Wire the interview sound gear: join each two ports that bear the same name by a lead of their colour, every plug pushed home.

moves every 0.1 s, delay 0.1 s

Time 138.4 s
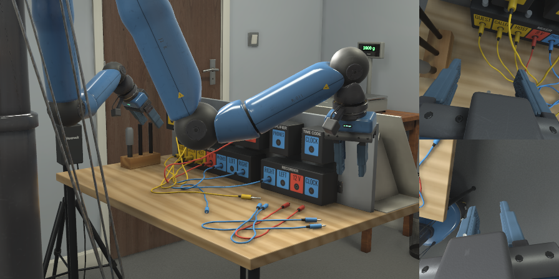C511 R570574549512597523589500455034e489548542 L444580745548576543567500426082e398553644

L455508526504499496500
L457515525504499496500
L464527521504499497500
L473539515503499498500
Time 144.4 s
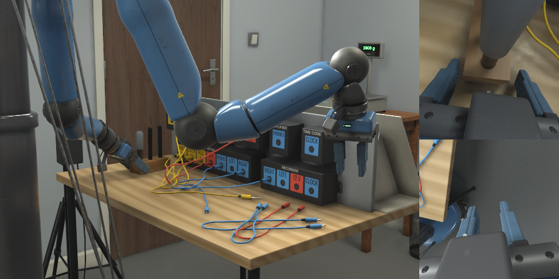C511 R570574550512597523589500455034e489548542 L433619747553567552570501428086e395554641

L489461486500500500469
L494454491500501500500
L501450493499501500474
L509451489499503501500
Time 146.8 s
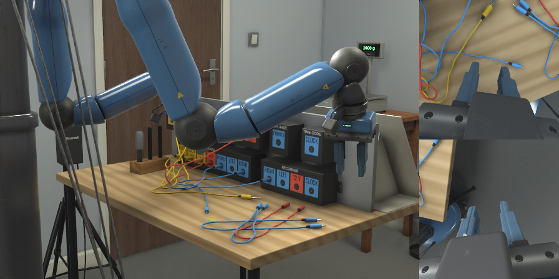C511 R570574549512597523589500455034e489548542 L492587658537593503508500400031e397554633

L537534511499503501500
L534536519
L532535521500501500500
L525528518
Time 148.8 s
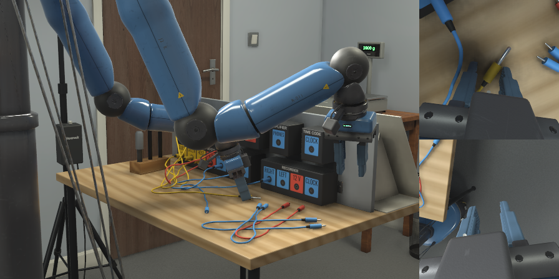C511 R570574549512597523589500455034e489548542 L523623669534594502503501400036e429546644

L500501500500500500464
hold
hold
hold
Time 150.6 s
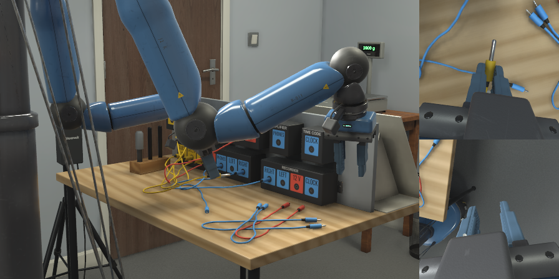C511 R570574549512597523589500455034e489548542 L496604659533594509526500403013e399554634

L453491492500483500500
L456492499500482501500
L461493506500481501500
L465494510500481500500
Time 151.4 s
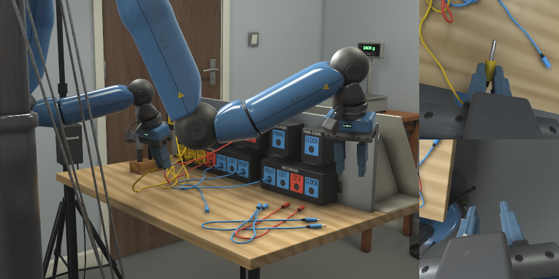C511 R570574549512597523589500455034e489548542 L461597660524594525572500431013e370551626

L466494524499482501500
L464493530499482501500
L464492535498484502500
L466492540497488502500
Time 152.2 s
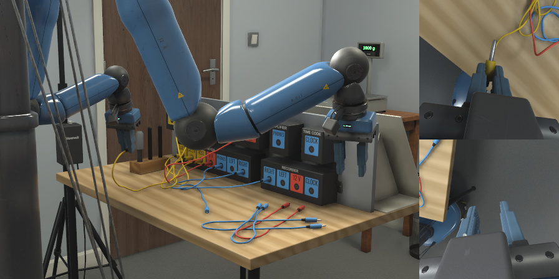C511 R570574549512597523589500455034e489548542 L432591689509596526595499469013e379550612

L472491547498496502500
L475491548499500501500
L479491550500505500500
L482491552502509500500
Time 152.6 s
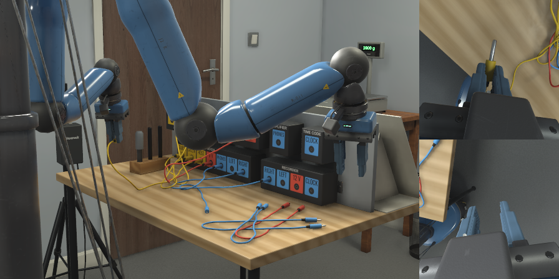C511 R570574549512597523589500455034e489548542 L420587709506597523597500475013e391554623

L485491553504514499500
L488491553505517499500
L489491553505517498500
L492492553505517498500
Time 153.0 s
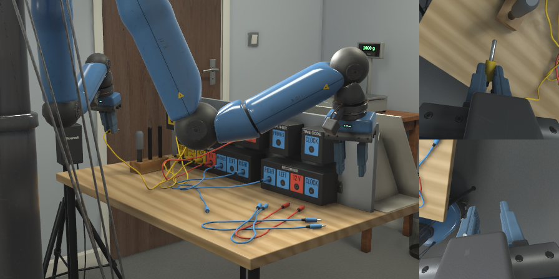C511 R570574549512597523589500455034e489548542 L413584732512596525590500456013e396554642

L503494550504517498500
L516497546503515498500
L530500539502511499500
L541503532501509500500
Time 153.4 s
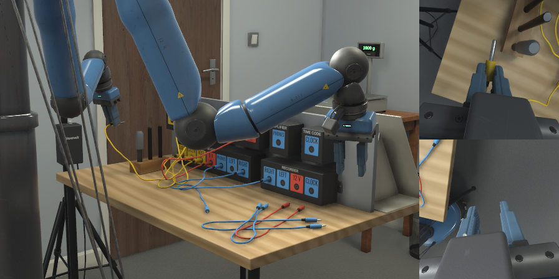C511 R570574549512597523589500455034e489548542 L414582754522594525576500435013e397549662

L547504529500508500500
L548504528500507500500
L546504528501507500500
L543504527501507500500
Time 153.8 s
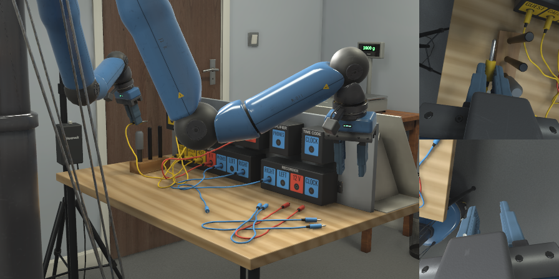C511 R570574549512597523589500455034e489548542 L433583768525594523568500426013e403542677

L535502522
L524500516
L513499508
hold
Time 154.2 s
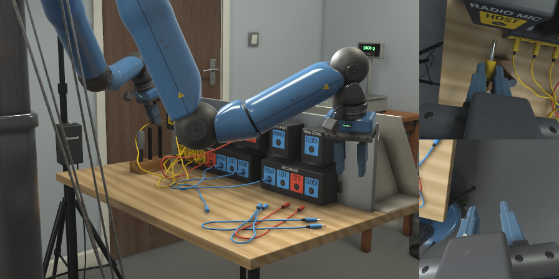C511 R570574550512597523589500455034e489548542 L448584778526594522563500422013e411533688

hold
hold
hold
L504501503500500499500
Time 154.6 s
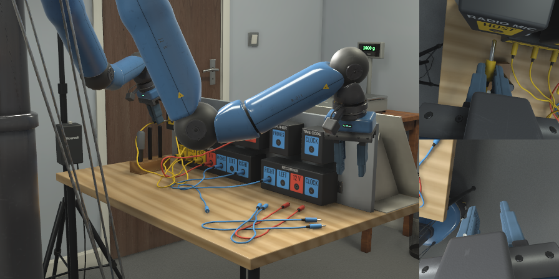C511 R570574549512597523589500455034e489548542 L449584778526594522563500422013e411533689

L507501506500500498500
L508500506
L508499506
L510499508
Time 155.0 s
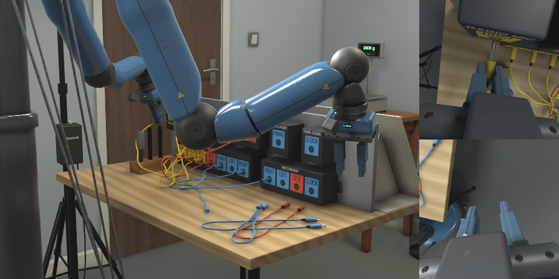C511 R570574549512597523589500455034e489548542 L451585780528593522563499422013e412531691

L513500511
L511500509501501500500
L510499508
L510499509502500498500
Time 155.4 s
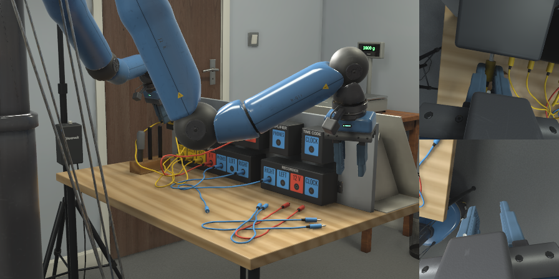C511 R570574549512597523589500455034e489548542 L455584783527594521563499422014e415526695

L512499510
L513499511
L512498510503500498500
L510498508503500497500
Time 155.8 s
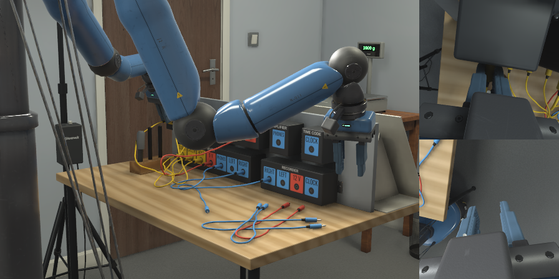C511 R569574549512597523589500455034e489548542 L457584785527594521563499422014e416523697

L508499507
L504499504
L500500500502500498500
L499500499
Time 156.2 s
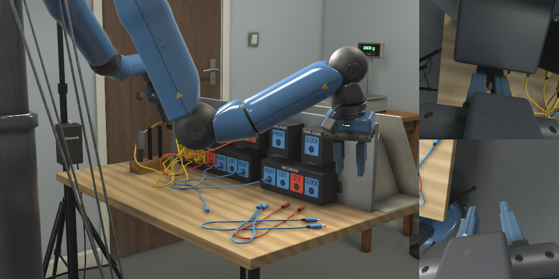C511 R569574549512597523589500455034e489548542 L457584785527594521563499422013e416524697

hold
hold
hold
L501500499501500499513
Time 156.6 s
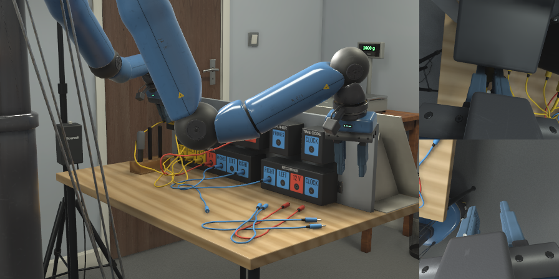C511 R570574549512597523589500455034e489548542 L457584785528594522563500422013e416525696

hold
L500500499
hold
hold
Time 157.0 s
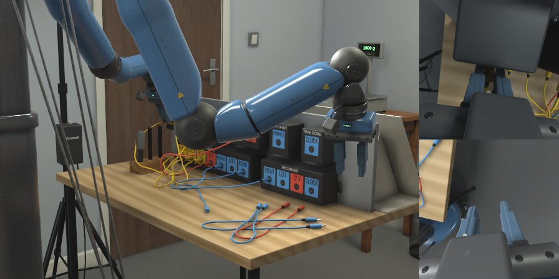C511 R570574550512597523589500455034e489548542 L457585785528594522563500422025e416525696

hold
R499500502 L499498500
R495504512501500500500 L496488498
R490509523502500500496 L492477493500501500500
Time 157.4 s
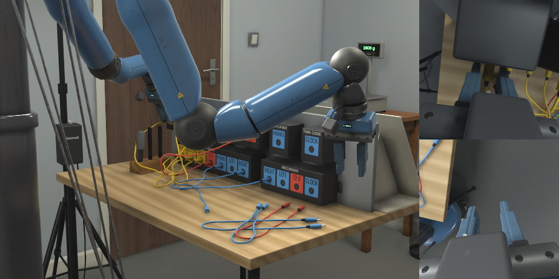C511 R570574550512597523589500455034e489548542 L457584784528593523563500422026e415526695

R485514534502499499500 L485477485499506501500
R481516541502499499495 L478484477498511502500
R480517544502500499500 L474492473498515502500
R480518545503500499500 L473497470498517502500
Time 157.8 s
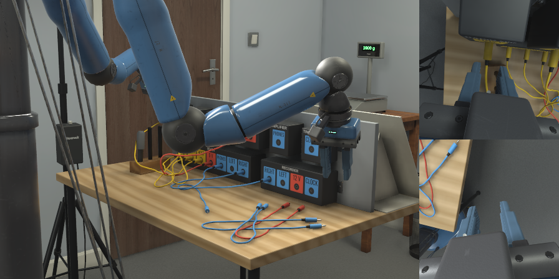C511 R564580564512596525590500456029e481551545 L451575778529594519556500417026e412531691

R480518545503500498500 L473499469498518503500
R481517544503500498500 L473500468498518503503
R481517544503499499500 L473500468499518503500
R481518545503499499500 L473499470499518504507
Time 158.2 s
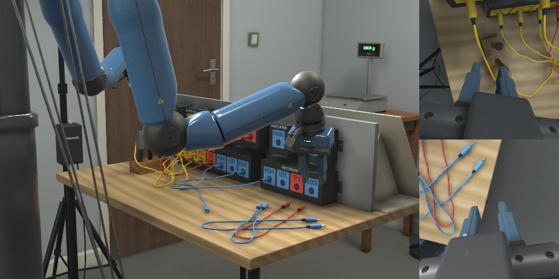C511 R555588583515595529590500455029e472553548 L439574765529595510533500406026e406538683

R481518544 L478499476499515503500
R481518544502500499500 L484500483499510502500
R481518545503500499500 L492501491499505501500
R480518545503499499500
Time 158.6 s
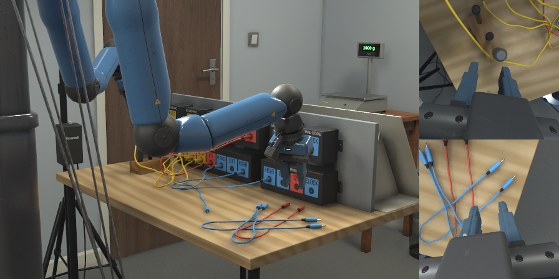C511 R547596603516594531590499456029e467553549 L429574754526596503512500401033e402542677

R481517544503499499500 L500500500
R481517544503500499500
R481517544503500499500
R482516542503500499500
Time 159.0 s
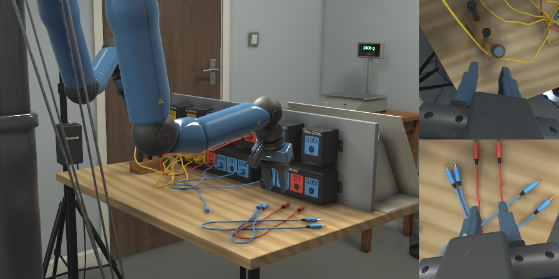C511 R538604623517592535590500457029e466553552 L429574754526596502511500401033e402542677

R486513535
R490509524502499499500
R495504513
hold
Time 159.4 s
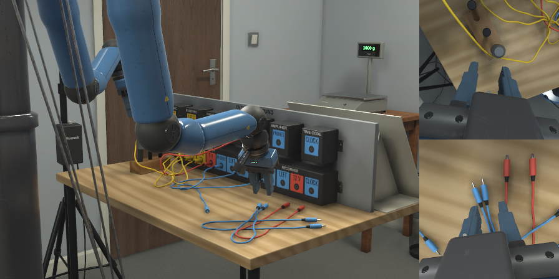C511 R532610638518591538590500457029e468553557 L429574754526596502511500401033e402542677

hold
hold
hold
R506505508500500500503
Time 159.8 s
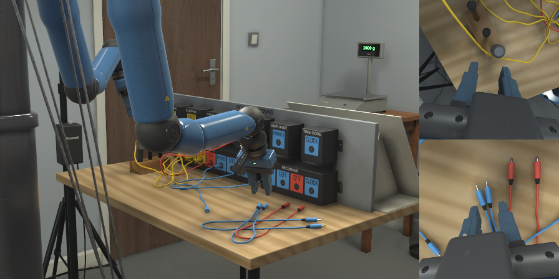C511 R532610639518590538590500457029e468552557 L429574754526596502511500401033e402542677

R512510516
R515512521 L500500500
R515513522500500501500
R513512520
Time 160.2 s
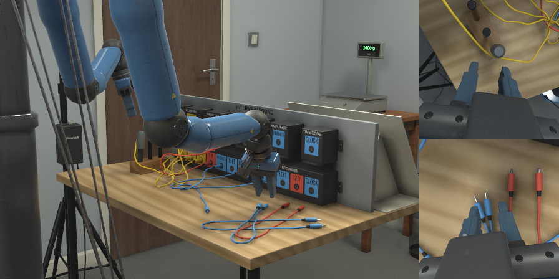C511 R536614645518590538590500457032e473551563 L429574754526596503511500401033e402542677

R511510516
R506509508
R501510502
R500510500
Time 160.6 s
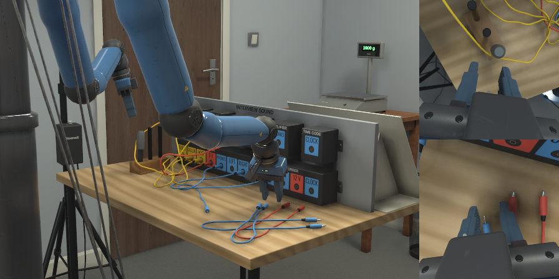C511 R541619652517591538590501457032e479547571 L429574754526596502511500401033e402542677

R499508500
R496505502
R491502504
R489500505
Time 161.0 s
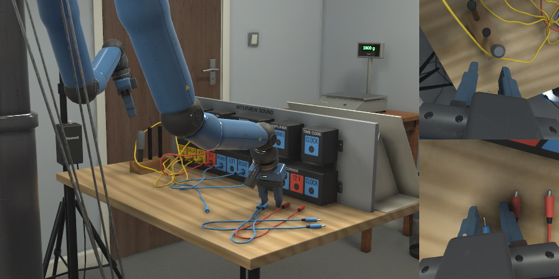C511 R540623652518591538590501457032e480547571 L429574754526596502511500401033e402542677

R490500504
R499500500
R509500494500500500500
R507500489
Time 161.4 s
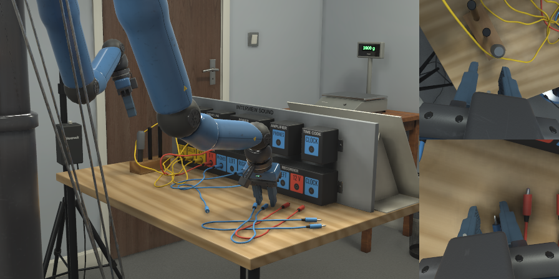C511 R537623653518591538590500457032e478547571 L429574754526596502511500401033e402542677

R499500487
R494500486
R492500486
R491501488
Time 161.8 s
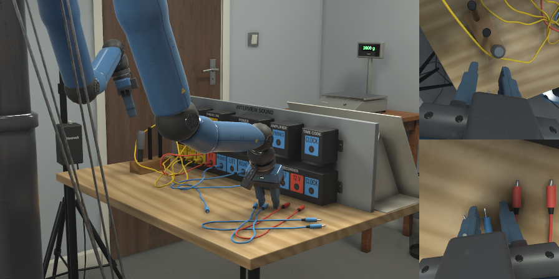C511 R538623648518591538590500457032e476549567 L429574754526596502511500401033e402542677

R492501491
R494501495
hold
R499501499
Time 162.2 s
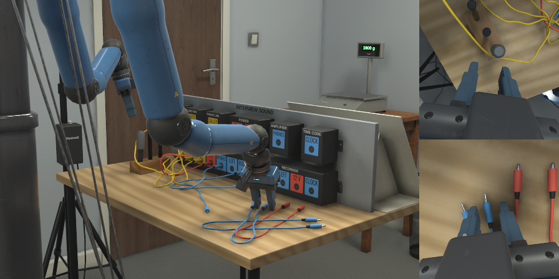C511 R534623645518590539590500457032e473550563 L429574754526596502511500401033e402542677

R499501499499500501468
hold
hold
hold
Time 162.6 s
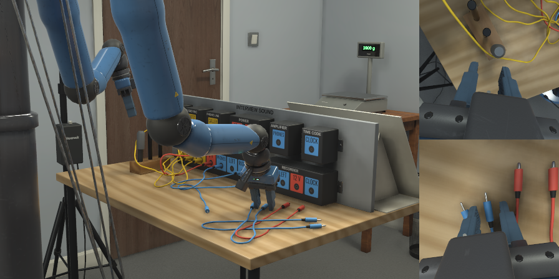C511 R534623644518591538590500457027e473550563 L429574754526596502511500401033e402542677

R498501501
hold
hold
L500500500
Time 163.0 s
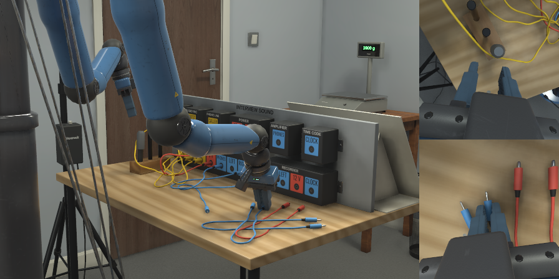C511 R534623644518591538590500457010e473550563 L429574754526596502511500401033e402542677

hold
hold
R500489500
R500477502500501500500
R502472509500505500500
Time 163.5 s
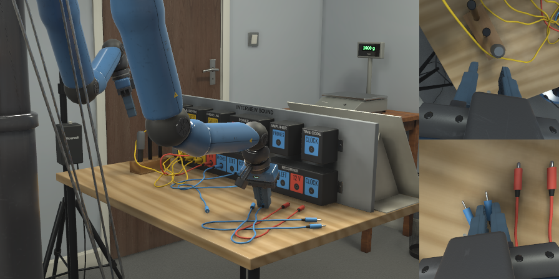C511 R534620644518591538590500457010e473551563 L429574754526596502511500401033e402542677

R503474516500509500500
R504484522500513500500
R504496526500516500500
R504501528500516500500
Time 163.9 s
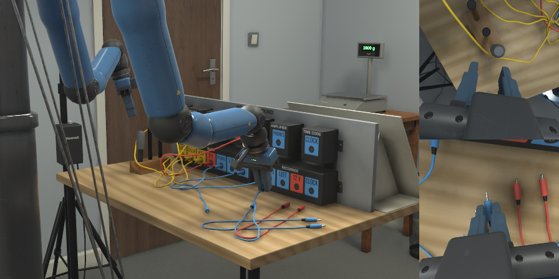C511 R535611652523591534582500443010e474549567 L429574754526596503511500401033e402542677

R505501528500516500500
R507502527500515500500
R509503526500513500500
R512504521500508500500
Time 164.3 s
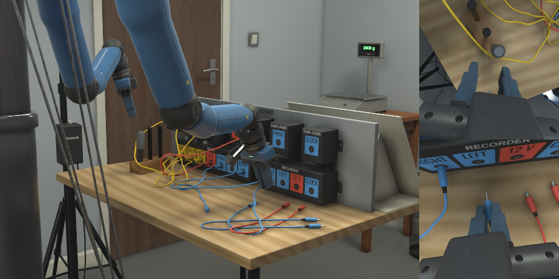C511 R538613664531591528567500426010e478544579 L429574754526596502511500401033e402542677

R513505515500503500500
R508503507
hold
R500499499
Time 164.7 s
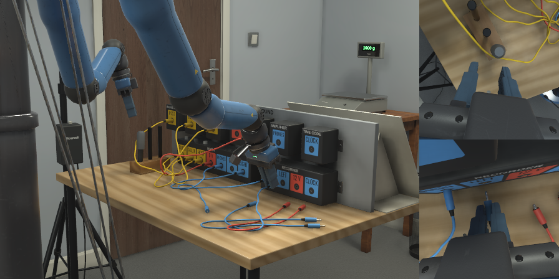C511 R542614670532591526563500422010e484537589 L429574754526597502511500401033e402542677

hold
R501499500
R504499503
R508499506501501499500
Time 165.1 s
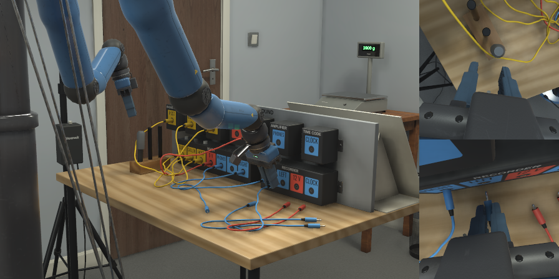C511 R542614670532591526563500422010e484537589 L429574754526596502511500401033e402542677

R508499506
R507499505
R507499505
R508499505
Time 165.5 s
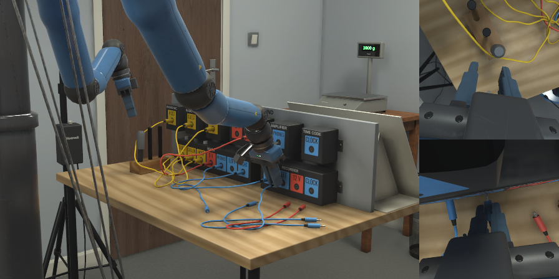C511 R545614672532591526563500422010e486534592 L429574754526596502511500401033e402542677

R508499506501500499500
R509498506
R510498507
R511497508501501498500
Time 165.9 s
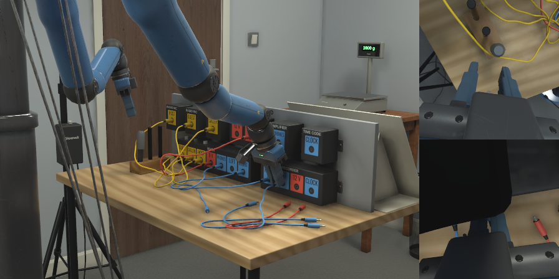C511 R547614674532591527563501422010e489531595 L428574754526596503511500401033e402542677

R510497507502501497500
R510498507
R505498503
R501499499502500498500
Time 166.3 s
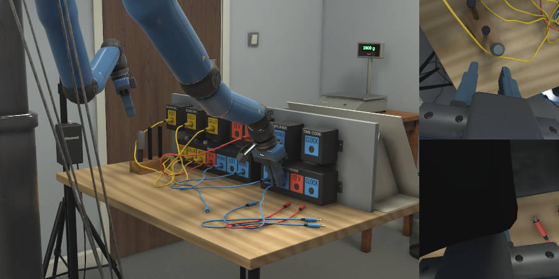C511 R547614674532591526563500422010e490529597 L428574753526596503511500401033e402542677

R499499499501500499500
hold
R500500499
hold
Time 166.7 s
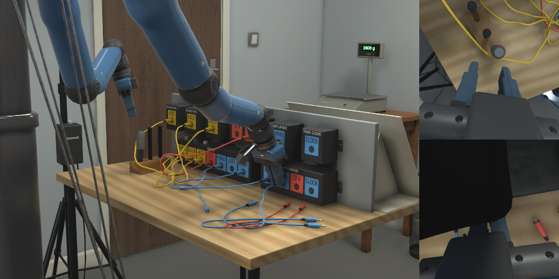C511 R547614674533591527563501422010e488532595 L429574754526596502511500401033e402542677

R500499499500500500513
hold
hold
hold
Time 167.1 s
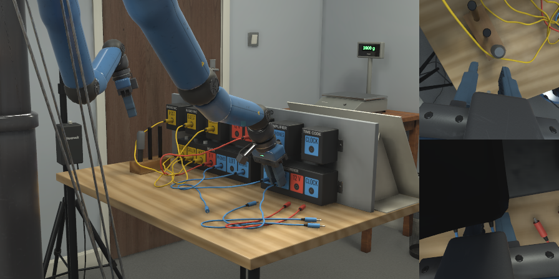C511 R547614674533590527563501422023e488532594 L429574754526597502511500401033e402542677

R499498499 L501500497500501500500
R496489497 L507504488500505500500
R493479493 L514508477500510500497
R491475481499498501500 L521510465500515499500
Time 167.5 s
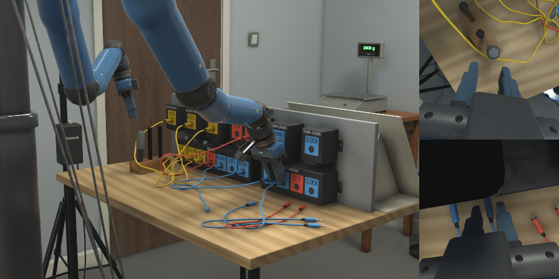C511 R546610673533590527563501422023e487534593 L431576750526597501505500400033e402543676

R491474470498496501500 L525511457500517499500
R492476460498494502500 L526511454500518499500
R494478455498493502500 L526511455500519499500
R495480454498492502500 L527510455499519498500
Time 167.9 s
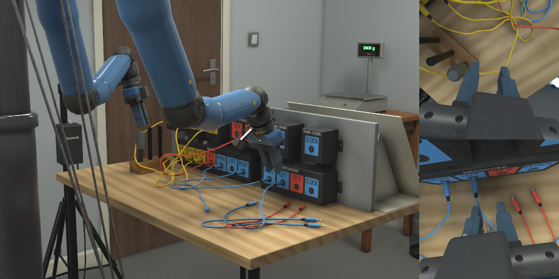C511 R542599659529592527568500427023e480543579 L442580732527596495479500402030e404548664

R496481454497492503500 L526509456499518498500
R495482454497492503500 L526508456499518499500
R495481453497492502500 L526507455499519499500
R495481453497492502500 L526506455499519499497
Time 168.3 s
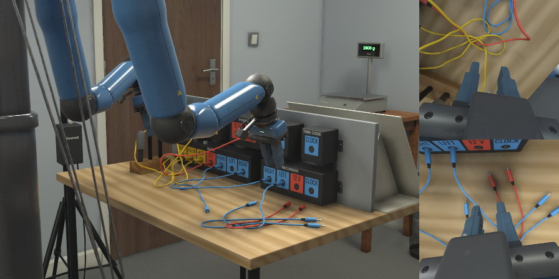C511 R540591639523594527576500435023e475550566 L453585712525596486453500412030e404551653

R495481453497492502500 L525505456499518499500
R495481453497492502500 L526505456499518499500
R496481453497492502503 L526506456499518499500
R496481454496492502500 L525506457499518499500
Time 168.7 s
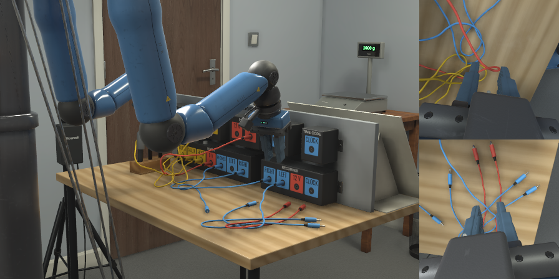C511 R538582618517595526584500445023e470552556 L465587693521595479430500429027e404553645

R496482456496493502510 L525506456499518499500
R496485464497494502500 L525506456499518499500
R497490475498496501500 L525505456498518499500
R499495487499498501500 L525505456498519499500
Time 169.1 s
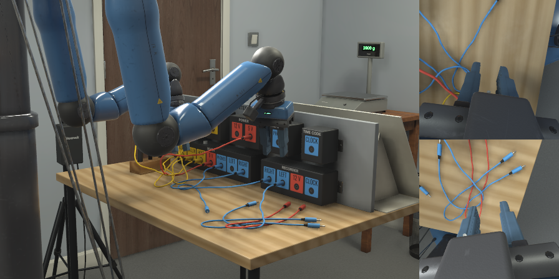C511 R536575601512596524589500454033e467553551 L475590673515595473413500451027e405553641

R500498496 L526506457499519499500
L526510458499518499500
L524515458498517499500
L521525464498515499500
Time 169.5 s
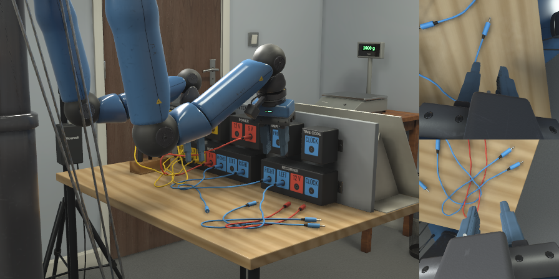C511 R536574599511597523589501455033e467553550 L486594654507594468403500477027e410553640

L517534472499512499500
L510533484499507500500
R500500500 L504527493
L501515499500500499500
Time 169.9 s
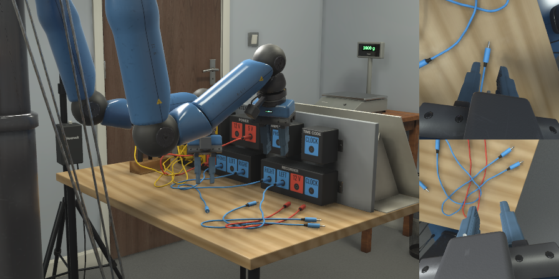C511 R536574599511597523589501455033e467553550 L492607643502594465400499492027e415552639

hold
L500500501
L500500500
L500501499
